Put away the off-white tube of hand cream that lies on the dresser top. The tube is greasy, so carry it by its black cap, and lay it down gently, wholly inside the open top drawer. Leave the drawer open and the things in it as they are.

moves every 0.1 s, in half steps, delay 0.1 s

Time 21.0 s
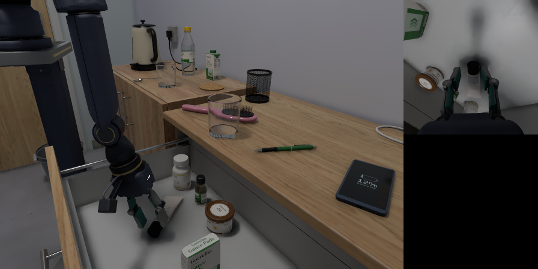C526 R472601361528596498406528519044e445470370

R490396502502500501540
R487398500500500500540
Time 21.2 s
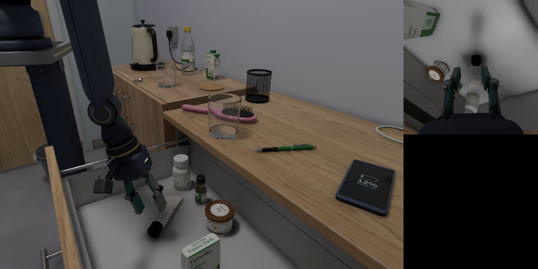C526 R471592361528596498406528519044e443465370

R485406499500500500540
R487418500500498500540
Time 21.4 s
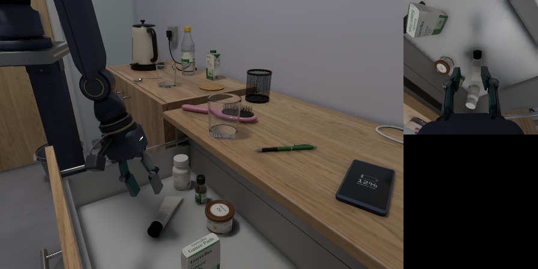C526 R470581361528596498406528519046e438454370

R490442502502498501540
R495462502502500501537
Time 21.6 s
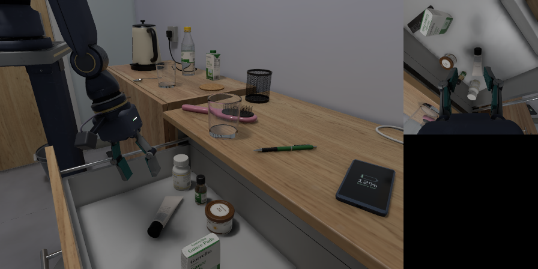C526 R468571361528596498406528519060e432445370

R498482499
R500496500
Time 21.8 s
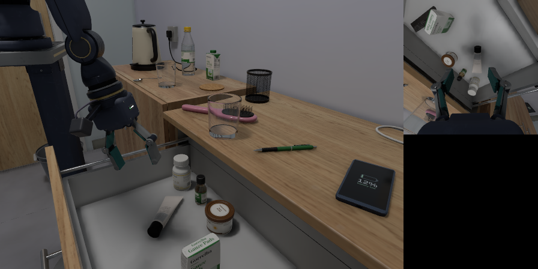C526 R467567362528596498406528519077e427442369

hold
hold
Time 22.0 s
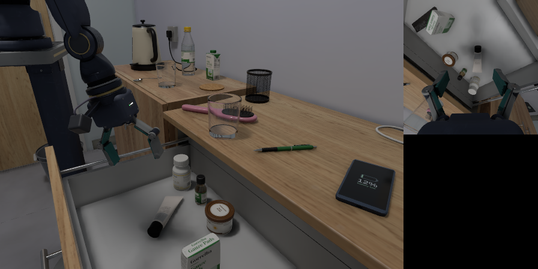C526 R467566362528596498406527519094e427441369

hold
hold
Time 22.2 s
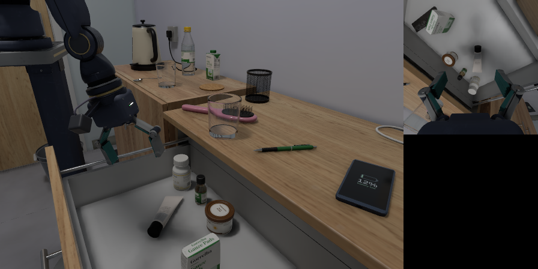C526 R467566362528596498406527519096e427442369

hold
hold
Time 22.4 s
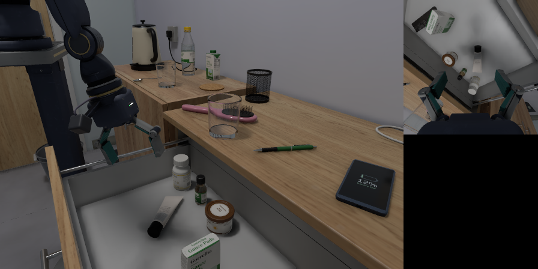C526 R467566362528596498406527519096e427442369

hold
hold
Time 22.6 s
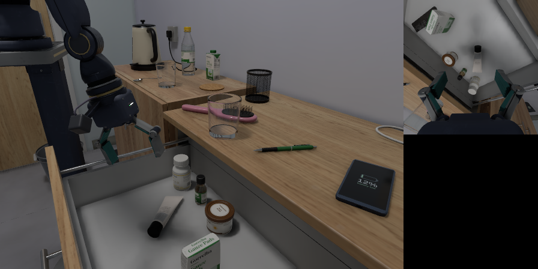C526 R467566362528596498406527519096e427442369

hold
hold
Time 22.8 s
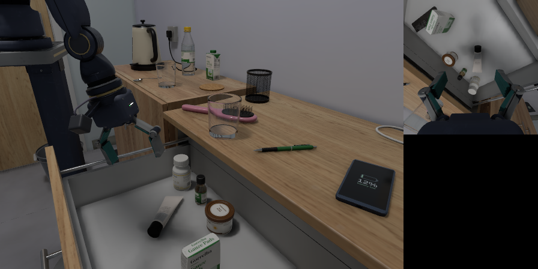C526 R467566362528596498406527519096e427442369

done
